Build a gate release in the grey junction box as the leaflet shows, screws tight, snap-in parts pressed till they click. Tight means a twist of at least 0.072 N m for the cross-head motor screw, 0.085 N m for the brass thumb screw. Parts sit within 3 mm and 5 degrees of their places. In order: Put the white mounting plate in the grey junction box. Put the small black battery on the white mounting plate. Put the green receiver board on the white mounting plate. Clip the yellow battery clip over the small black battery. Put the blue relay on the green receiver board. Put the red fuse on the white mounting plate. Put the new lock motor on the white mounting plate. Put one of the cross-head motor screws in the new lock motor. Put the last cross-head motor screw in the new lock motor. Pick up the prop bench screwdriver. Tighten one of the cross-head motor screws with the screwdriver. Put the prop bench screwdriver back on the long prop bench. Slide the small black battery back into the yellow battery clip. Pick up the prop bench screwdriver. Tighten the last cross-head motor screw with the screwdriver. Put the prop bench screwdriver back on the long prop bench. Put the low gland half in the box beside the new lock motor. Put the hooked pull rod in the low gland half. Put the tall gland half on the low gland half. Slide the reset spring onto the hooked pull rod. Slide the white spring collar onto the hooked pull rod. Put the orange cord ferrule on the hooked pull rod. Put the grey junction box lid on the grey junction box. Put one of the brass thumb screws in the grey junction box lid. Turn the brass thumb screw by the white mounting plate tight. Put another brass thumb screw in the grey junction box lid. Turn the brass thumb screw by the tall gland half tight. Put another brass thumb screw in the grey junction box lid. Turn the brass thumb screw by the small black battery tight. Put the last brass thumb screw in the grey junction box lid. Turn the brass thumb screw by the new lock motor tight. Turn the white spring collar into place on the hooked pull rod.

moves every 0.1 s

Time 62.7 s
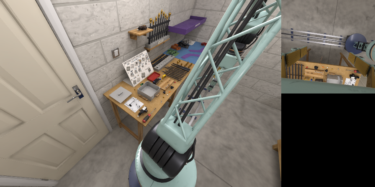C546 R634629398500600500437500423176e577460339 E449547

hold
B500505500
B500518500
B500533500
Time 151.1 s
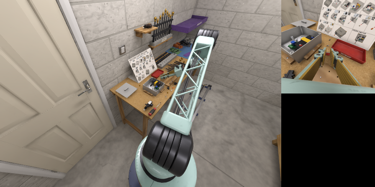C546 R565694503421560516524505597017e594557418 E449547

R513487505489504476500
R515489505489505476500
R516491506490505476500
R517492506490505477500
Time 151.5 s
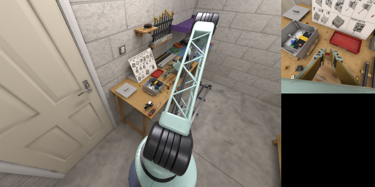C546 R572689504445583511534510593017e583538417 E449547

R518495506490505476500
R518497506490505476500
R518499507490506476500
R517500507490506476500
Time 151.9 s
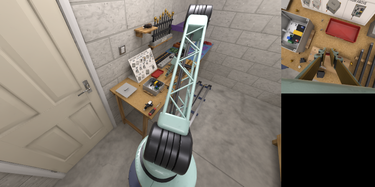C546 R580688507473596501545511588017e571532419 E449547

R516502506490505476500
R516503505490505476500
R515505506490505476500
R512507505490505476500
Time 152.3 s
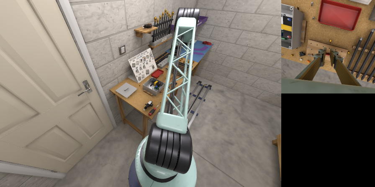C546 R587689509503599488556508583017e559538425 E449547

R510509504490505476500
R508510503491505477500
R505513502493503482500
R502515501496501489500
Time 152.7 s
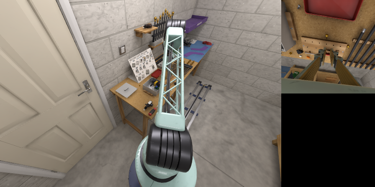C546 R590693510529592474563502578017e548552433 E449547

R501510500
hold
hold
R499503500
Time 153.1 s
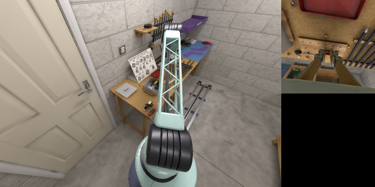C546 R590695510533591473563500578017e546555434 E449547

R500507501499501500500
R500508501
R500506500
R499504500
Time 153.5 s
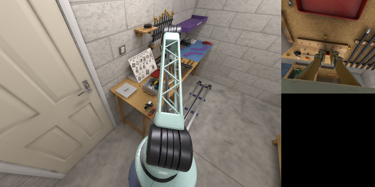C546 R591698510533590472564501577017e546559435 E449547

hold
R499500501500500501500
hold
hold
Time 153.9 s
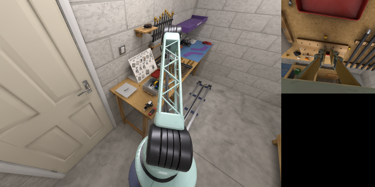C546 R590698510532590472563501577017e547559435 E449547

R500500500
R500500500500500500513
hold
hold
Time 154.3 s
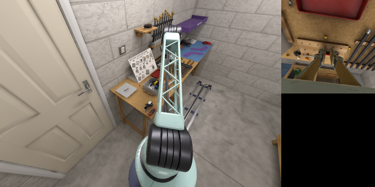C546 R591698510532590472564501577021e547559435 E449547

hold
R500499500
R500492500
R501484500500499500500
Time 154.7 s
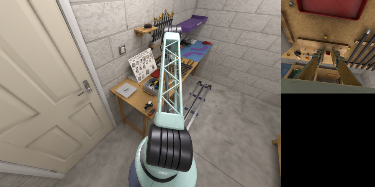C546 R590697510532590472564501577031e547558435 E449547

R501480500500494502500
R500480499500487504500
R501484498500479507500
R502488498499474509500
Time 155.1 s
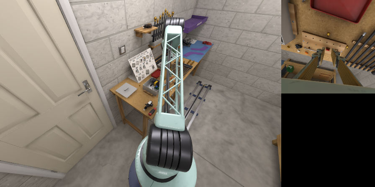C546 R591689510532592478547504588031e547546431 E449547

R504491498499472510500
R503493498499471510500
R503495497500471510500
R503498497500472510500
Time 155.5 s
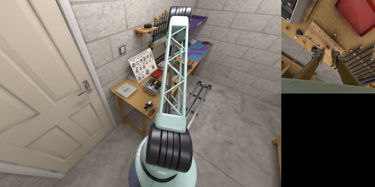C546 R592686509526596490504510599031e551534425 E449547

R505500496499471510500
R505501496499471510500
R503504497499472510500
R503507497499473510500
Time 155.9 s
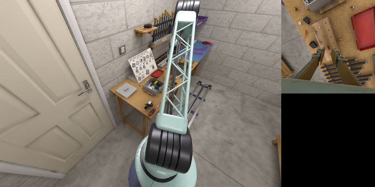C546 R594687507516599497459509591031e557528421 E449547

R503509498499473510500
R503510498500473510500
R502509499500478509500
R500508499500485507500
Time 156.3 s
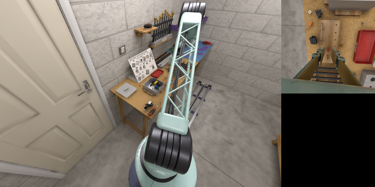C546 R595691506503600500427502568031e565530420 E449547

R500505500500492504500
hold
hold
hold
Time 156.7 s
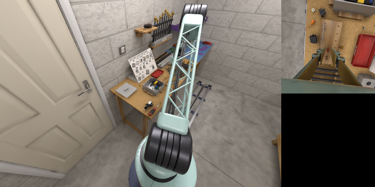C546 R595692506500600500422500563031e567532420 E449547

R500506499500500500490
R500510499
R500512500
R499510500
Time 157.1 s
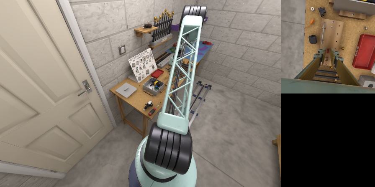C546 R595695506500600500422500563021e567534421 E449547

R499506500
hold
R500500500
hold
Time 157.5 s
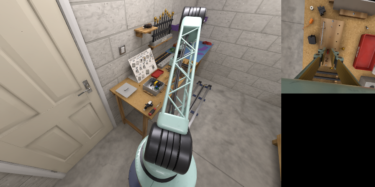C546 R594697506500600500422500563021e567535421 E449547

R500500500500500500479
R500500500
hold
hold
hold
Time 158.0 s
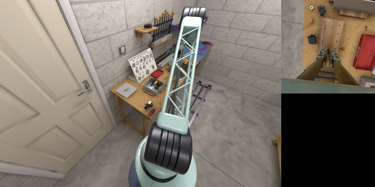C546 R595697506500600500422500563005e567535421 E449547

hold
hold
hold
R500491500
R499481500
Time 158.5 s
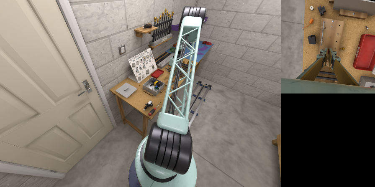C546 R594696506500600500422500563004e567534421 E449547

R491469496
R481464491
R469465485
R461471481
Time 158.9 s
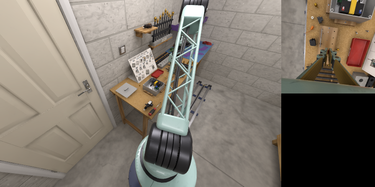C546 R587682503500600502422499563004e561520415 E449547

R456479478
R454484478
R452490477498501501500
R452494477
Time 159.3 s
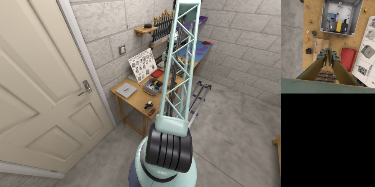C546 R567674493501600502423500563004e549506410 E449547

R452498477
R452501476
R452505477
R452509477
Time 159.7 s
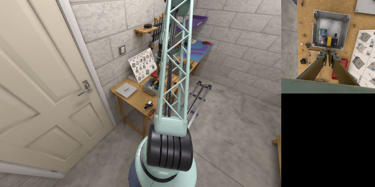C546 R546674483501600502423500564004e536499406 E449547

R454517478
R459523481
R473528487
R487530493
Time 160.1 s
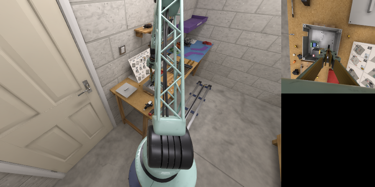C546 R530682475501600501423501564004e525501408 E449547

R496527498499500502500
R499520500
R500511500
hold
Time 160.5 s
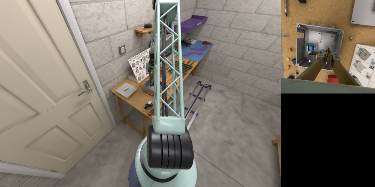C546 R528693474500600499423500563004e526507413 E449547

hold
hold
R500504500
R500507500
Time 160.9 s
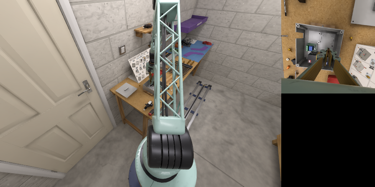C546 R528693474500600500423500563004e526508413 E449547

R500508500
R500507500
hold
hold
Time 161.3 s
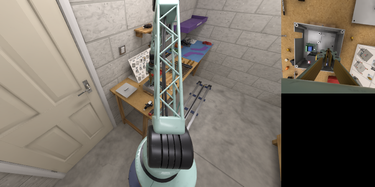C546 R528695474500600500423500563004e526509414 E449547

hold
R500506500
R500508500
R500510500
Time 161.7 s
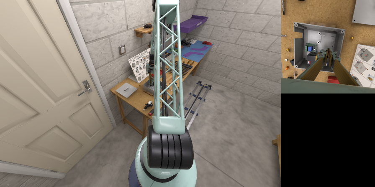C546 R528696475500600500423500563004e526509415 E449547

R500510499
hold
hold
R500505500
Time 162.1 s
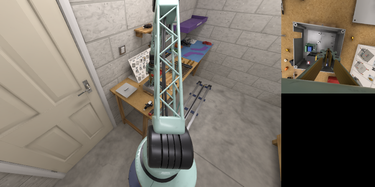C546 R528696474500600500423500563004e526510415 E449547

R500502500
R500500499
R499498499
R500497499
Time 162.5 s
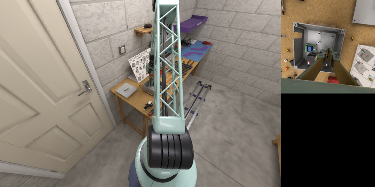C546 R528696474500600500423500563004e526509414 E449547

R500497500500500500500
hold
hold
R500501500
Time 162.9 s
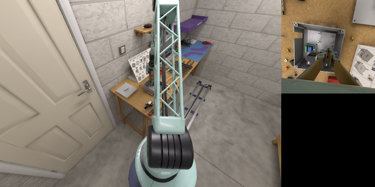C546 R528696474500600500423500563004e526509414 E449547

R500503500
hold
hold
R500501500
R500500500500500500511
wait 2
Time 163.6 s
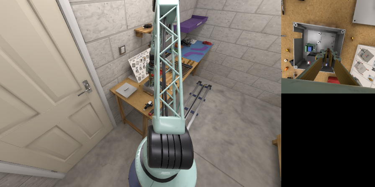C546 R528696474500600500423500563013e526509414 E449547

hold
R500499500
R500492500
R500484500
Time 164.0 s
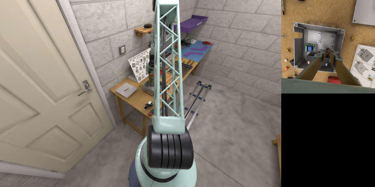C546 R528695474500600500423500563017e526508414 E449547

R500475500
R500471497500500500535
R498473483498500501500
R497479468496500503500
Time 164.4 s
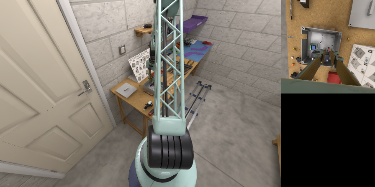C546 R527683471499600500423500563027e526499407 E449547

R497487457496499503500
R497492451496499503500
R495497448496500502500
R496499448496500502500
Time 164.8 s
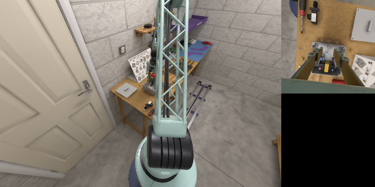C546 R526679451496600496422499563052e527490399 E449547

R496502448496499502500
R496505448495499502500
R496508449495500502500
R496511450495500503500
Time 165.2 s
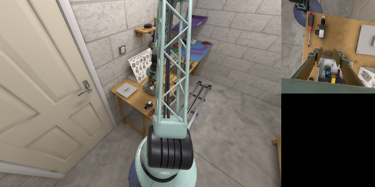C546 R524681428493600493422499562052e527485394 E449547

R496515454495499503500
R496519461495499502500
R497518473496500502500
R499514484497500502500
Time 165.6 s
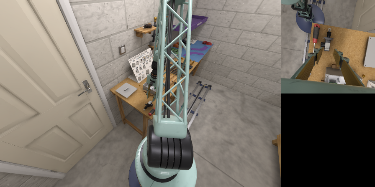C546 R523688411490599489421499562052e529489397 E449547

R500508492
hold
hold
R500500500499500500500
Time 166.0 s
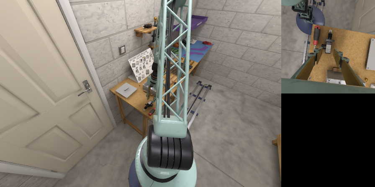C546 R523690410489599487421500562052e530490399 E449547

hold
hold
R500505500500500500491
R500510501
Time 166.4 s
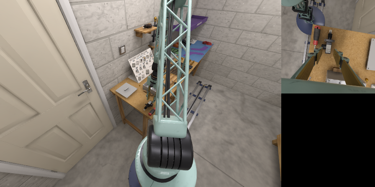C546 R522691410489598486421500562052e530491400 E449547

R500512501
R500510500
R500506500
hold
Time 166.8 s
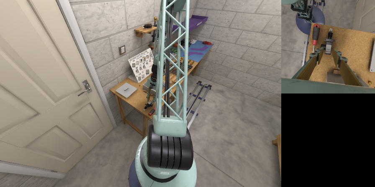C546 R522695410489598486421500562043e530495403 E449547

R500500500
hold
R500500500500500500460
R500500500500499500460
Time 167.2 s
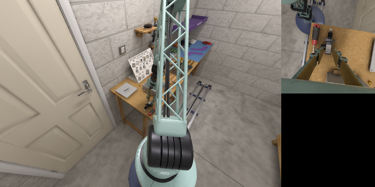C546 R522695410489598486421500562043e530495403 E449547

R500500500500500500460
R500500500500500500467
hold
hold
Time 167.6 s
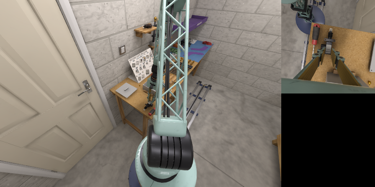C546 R522695410489598486421500561027e530495403 E449547

hold
hold
R500491500
R500481501
R500470503
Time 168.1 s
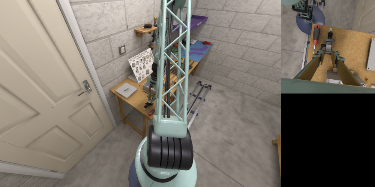C546 R522690410489599487421500561027e530492400 E449547

R499464508499499500500
R498460516499493500500
R498461523499486500500
R497469525499480500500
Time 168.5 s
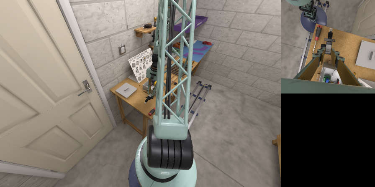C546 R522673418491598485413500549027e527480389 E449547

R497478525499477500500
R498485525500476500500
R498488526500475500500
R497490528501475500500
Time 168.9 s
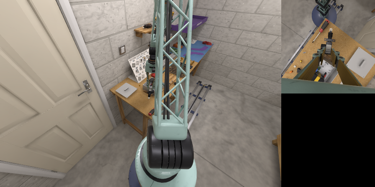C546 R521666429497598482401500514027e523479387 E449547

R496492529501476500500
R497495528501476500500
R497498529501476500500
R497501529501476500500
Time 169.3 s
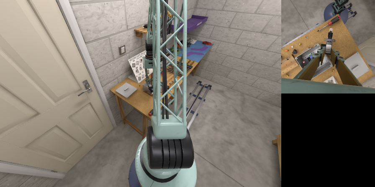C546 R519664441503598482403499477027e519482391 E449547

R498503528501476500500
R498506527501476499500
R497509527502476499500
R497513526502476500500
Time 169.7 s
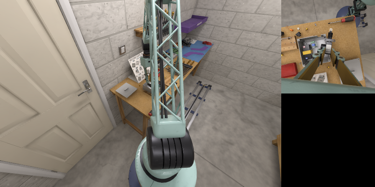C546 R518667453510598484418499443027e515488396 E449547

R498515524501477500500
R498524524502480500500
R497534524502485500500
R498537517502492500500
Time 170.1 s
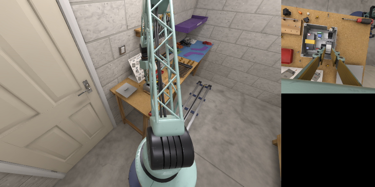C546 R517679464513598487436498423027e512498405 E449547

R499535509502498500500
R500528502
R500521500
R500510499
